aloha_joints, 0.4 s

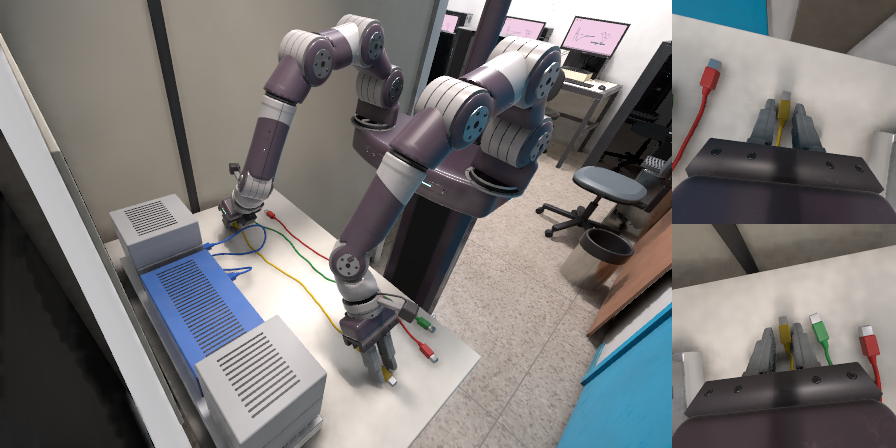R joints -7 48 38 71 122 -43 146, 479 -271 819, 2 -58 -81, -100 -3 0, 26. L joints -6 38 58 57 130 -44 139, 464 269 818, -1 54 -84, 100 2 0, 26. Torso joints 733. Base. Camera 773 397 1377, -57 -54 -61, -74 66 11
[-0.099, 0.658, 1.011, 0.994, 2.262, -0.773, 2.426, 0.28, -0.114, 0.835, 0.667, 1.243, 2.124, -0.747, 2.548, 0.28, 0.733, 0.000, 0.000, 0.000]

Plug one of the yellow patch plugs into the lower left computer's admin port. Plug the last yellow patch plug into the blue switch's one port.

[-0.100, 0.642, 1.010, 1.005, 2.268, -0.778, 2.420, 0.00, -0.117, 0.819, 0.666, 1.256, 2.131, -0.750, 2.543, 0.00, 0.733, 0.000, 0.000, 0.000]
